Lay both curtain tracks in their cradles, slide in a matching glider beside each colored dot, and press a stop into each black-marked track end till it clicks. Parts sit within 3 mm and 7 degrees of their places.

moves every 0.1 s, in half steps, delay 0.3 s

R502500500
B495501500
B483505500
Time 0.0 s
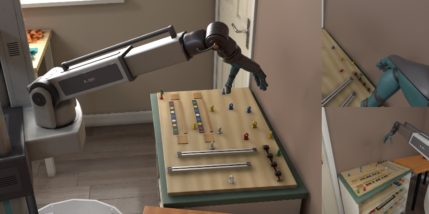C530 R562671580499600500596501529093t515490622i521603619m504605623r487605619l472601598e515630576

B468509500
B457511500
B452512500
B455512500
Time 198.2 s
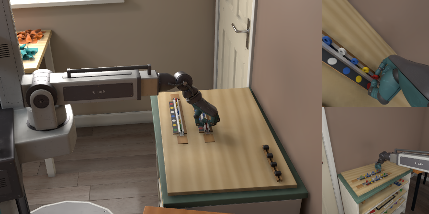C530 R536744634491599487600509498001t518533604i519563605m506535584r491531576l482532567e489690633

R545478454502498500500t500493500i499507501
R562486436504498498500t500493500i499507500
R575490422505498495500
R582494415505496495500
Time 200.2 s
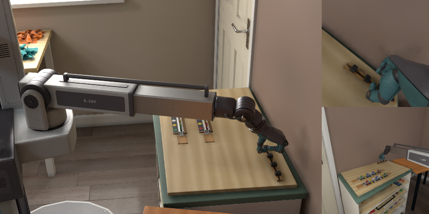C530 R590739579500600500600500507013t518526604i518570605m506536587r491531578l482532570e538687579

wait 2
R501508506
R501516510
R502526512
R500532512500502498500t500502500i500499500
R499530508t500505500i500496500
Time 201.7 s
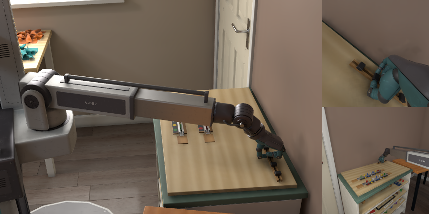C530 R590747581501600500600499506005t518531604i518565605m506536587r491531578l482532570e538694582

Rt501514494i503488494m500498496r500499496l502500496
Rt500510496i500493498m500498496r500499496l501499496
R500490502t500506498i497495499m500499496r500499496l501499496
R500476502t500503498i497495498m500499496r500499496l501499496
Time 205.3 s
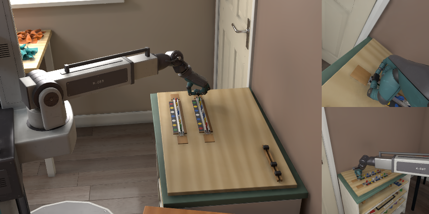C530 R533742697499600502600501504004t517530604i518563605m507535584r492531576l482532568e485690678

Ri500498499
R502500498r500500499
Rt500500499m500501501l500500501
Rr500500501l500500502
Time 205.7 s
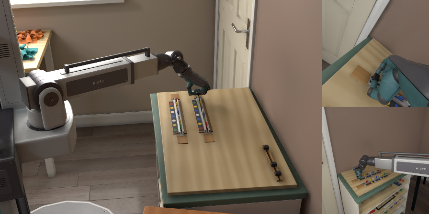C530 R533742697499600502600501504003t518531604i518563605m507534581r492530573l483531565e485690678

Rm500501502
Rt500502499
Rt500504499i501495498m500499498r500500497l501500499
Rm500498496r500499496l501500497
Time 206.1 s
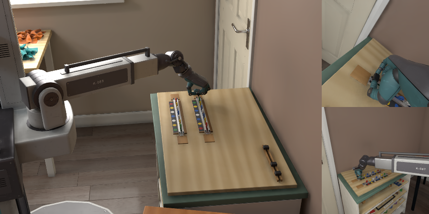C530 R533742697499600502600501504004t518530604i518563605m507535582r492530574l482531566e485690678

Rt500503499m500499496r500499496l502500496
Rt500502499i500497499m500499496r500499496l501500497
Rm500500498r500500497l501500499
Rt500501499i500498499m499500500r499501499l500500501
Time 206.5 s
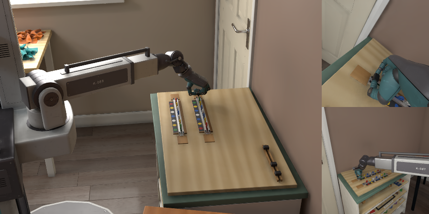C530 R533742697499600502600501504002t518531604i518563605m507534579r492529572l482531564e485690678

Rm500501502r499501501l500500503
R502502498m500501503r499501502l500500504
R502508498t500499500m500501504r500500502
R499512496498500502500r500500502l501501503
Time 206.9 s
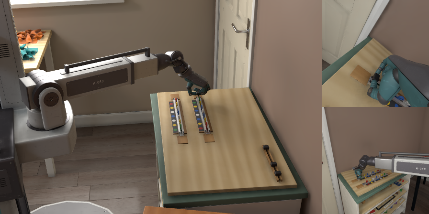C530 R533742697499600502600501504002t518531604i518564605m506533577r492529570l483531562e485690678

R499514496498502502500m500501503
R502512498498502502500t500501500i500499500m500500501l500500501
Ri500501500m500500498r500500499l500499499
Rt500500499
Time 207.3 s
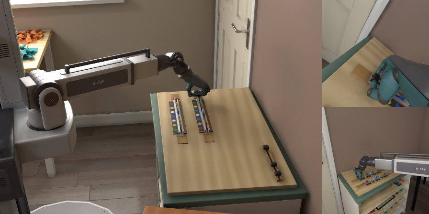C530 R533744697498600501600502504004t518530604i518563605m507534581r492530574l482531566e485691678

Rt500499499i500501500l500500499
Ri500501500r500500499
Rt500498500i500502500
Rt499495500i499505500m500500501
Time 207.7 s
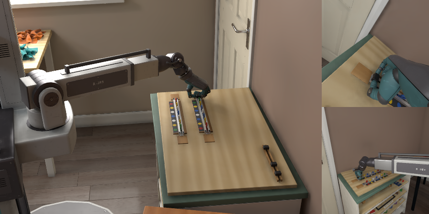C530 R533745697498600500600502503004t518530604i518565605m507535580r492530573l482530565e485692679

Ri499505500m500501503r500500502l500501502
Rr500501503l501501504
Rm500501503
R502496498m500501503r500501503l500501504
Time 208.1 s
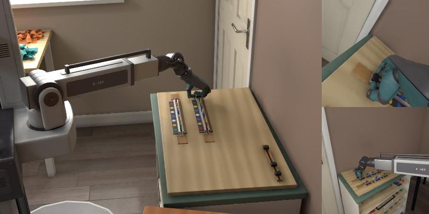C530 R533745697498600500600502503010t517526604i518568605m507535580r492530573l482531565e485692679

R502490498
R500484498m499501502
R498480500m499500502
R490482499
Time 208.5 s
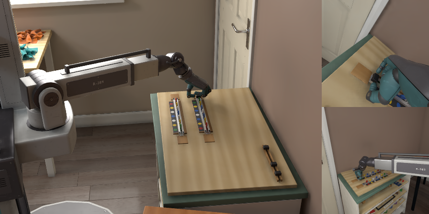C530 R533745697498600500600502503014t517525604i517571605m507536584r492531577l482532569e485692679

R479488497m500500501
R477494497
R482498498
R490500497
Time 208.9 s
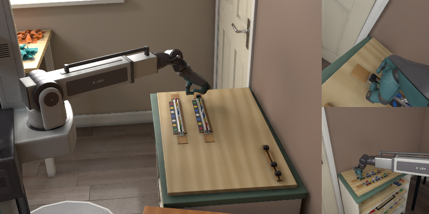C530 R531741697498600500600502503014t517525604i517571605m506536587r492531578l482532570e484689679

hold
hold
hold
hold
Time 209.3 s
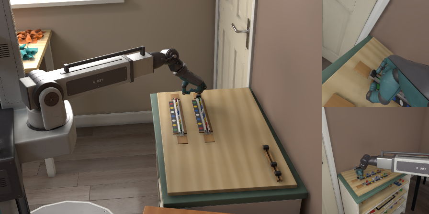C530 R527740696498600500600502503014t517525604i517571605m506536587r492531578l482532570e480688678

hold
R500508500
R500516500
R502522500
R502526498
R500532498
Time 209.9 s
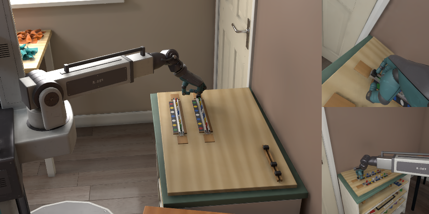C530 R527742696498600500600502503014t517525604i517571605m506536587r492531578l482532570e480689678

R500534500i499502504
R498532500i498503506
R496526501i498505509
R496514501i498506510
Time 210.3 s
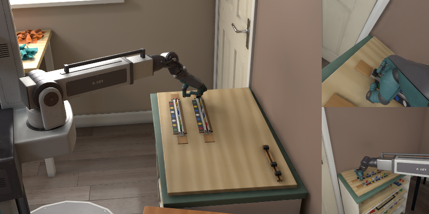C530 R528744696500600501600500503012t517525604i518568600m506536587r492531578l482532570e480691678

R502502500500500500500t500499501i497509511
Ri497510509
R502512500i497512507
Ri497513506
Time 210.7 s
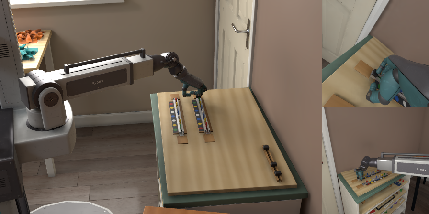C530 R528743696500600501600500503012t517525604i518567602m506536587r492531578l482532570e480691678

Ri497514506
R502510500499500504500t501501499i498512506
R502504500497500508500i498513506
R502496500497500508500t500501500
R502492500499500508500i498512504
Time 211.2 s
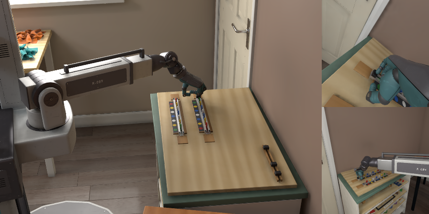C530 R528742696502600502600498503013t517524604i517568605m506536587r492531578l482532570e479691677

R500492500499500506500
R500496500499500504500i499503500
Ri501493496
Ri502491495
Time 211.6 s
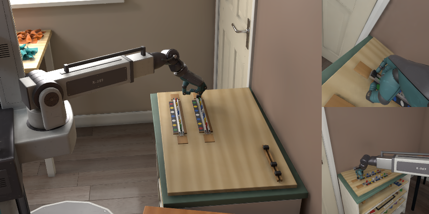C530 R528741697497600500600503503018t517525604i516579610m506536587r492531578l482532570e481689678

Ri501492496
R502500498i501496498
hold
hold
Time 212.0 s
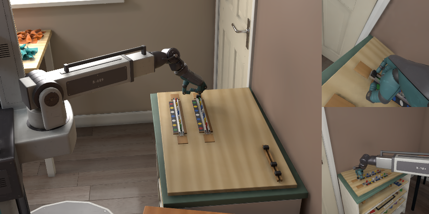C530 R528740697496600500600504503015t517525604i517573606m506536587r492531578l482532570e481688678

hold
R502490498
R503482496
R514480480
R525480460
R540484434
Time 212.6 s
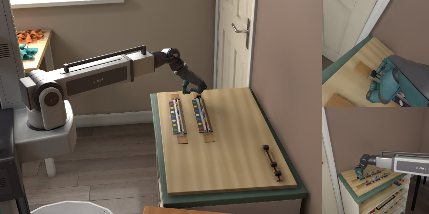C530 R528740697496600500600504503013t517525604i517571605m506536587r492531578l482532570e481687678

R551490413500498498500
R558494402
R560498398
R562500397500500498500
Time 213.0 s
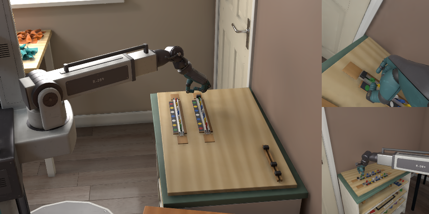C530 R533735688496600500600504503013t517525604i517571605m506536587r492531578l482532570e486684671

R562500397
R560500398
R560500398500500498500
R562500397
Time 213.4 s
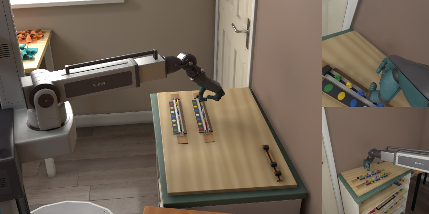C530 R546735666497600500600503505013t517525604i517571605m506536587r492531578l482532570e496683653

R562502397498498498500
R562502397
R560500398500500498500
R560502398
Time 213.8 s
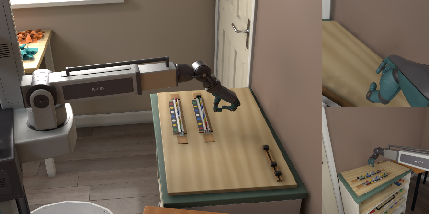C530 R559735643497600501600503505013t517525604i517571605m506536587r492531578l482532570e508683634

R560504398500500498500
R560508400498500496500
R558512402
R551516413500500498500
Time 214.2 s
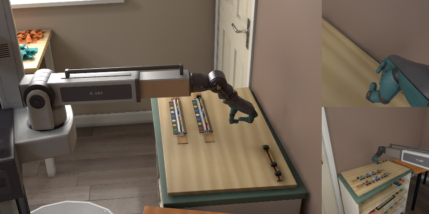C530 R572735621498600501600502506013t517525604i517571605m506536587r492531578l482532570e521684615

R543514428
R530510450
R518506469
R508502487
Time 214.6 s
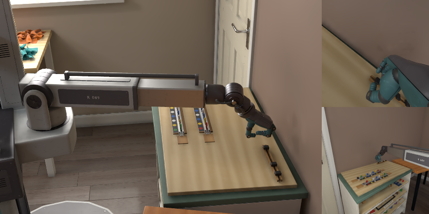C530 R585737599499600501600501506013t517525604i517571605m506536587r492531578l482532570e533686597

hold
hold
hold
hold
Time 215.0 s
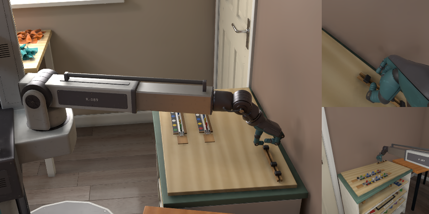C530 R589739591500600501600500506013t517525604i517571605m506536587r492531578l482532570e538687590

hold
R500500502
hold
R500500502
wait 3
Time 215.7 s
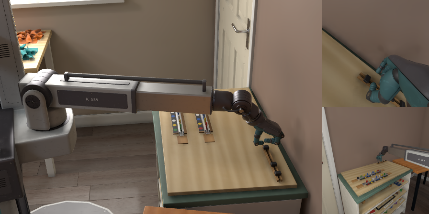C530 R589739592500600500600500506013t517525604i517571605m506536587r492531578l482532570e537687590

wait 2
R499506504
R499514510
R500526512
R498532512498502500500i500498500
R499530508t500503500i500495500
R501520504t500504500
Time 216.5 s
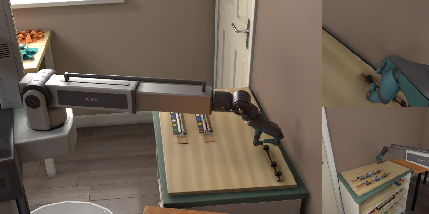C530 R589740593500600500600500506013t517525604i517571605m506536587r492531578l482532570e537689591

R500510500t501504499i501495499
Rt501503499
Rt500502500
Rt500502500i499500500
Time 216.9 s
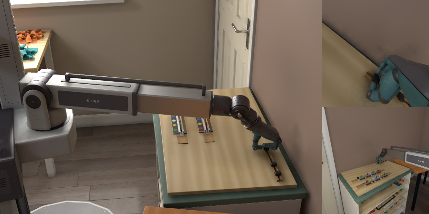C530 R589746594500600500600500505009t517527604i518567605m506536587r492531578l482532570e537694593

Rt500506497i501491496m500499498r500499498l501500499
Rt501514493i503483490m500498496r500499496l501499496
Rt502517491i504481487m500498496l502499496
Rt502513494i502486492m500498496r500499496l502499496
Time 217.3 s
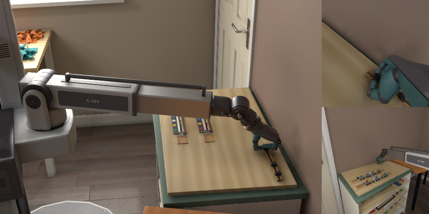C530 R589747594500600500600500505005t517530604i518565605m506536587r492531578l482532570e537694593

R500498500t501509495i499491495m501498496r500499496l502500496
R500488502t500504497i496496498m501499496r500499496l501499496
R499476504t499502497i493497498m500499496r500499496l501499496
R495460509t500500498i497497499m500499496r500499496l500499496
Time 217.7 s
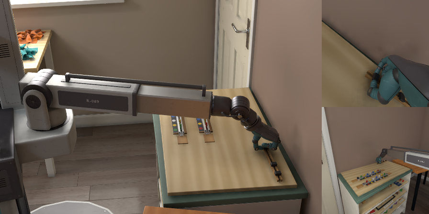C530 R589747594500600500600500505001t518531604i523561604m506534582r492530574l483531566e537694593

R486450520t500498499i500498499m500499496r500499496l500500498
R467454544i500499500m500500497l500501500
R452462569t499501500i500497499r500501498
R440476586502500500500t500504499i501495498m500501499r500501498
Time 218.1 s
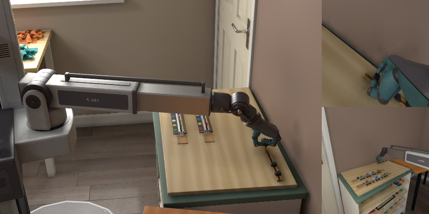C530 R588741595500600500600500505001t519532603i518563604m507532577r492529570l484530560e536689594

R433488593t500507498i501492496m500501498r500500497l500501500
R430496598t500505498i501493497m500500497r500500496l500500499
R432500597t500506498l500500499
R432500597t500504498i501495498m500500498r499500497l501500499
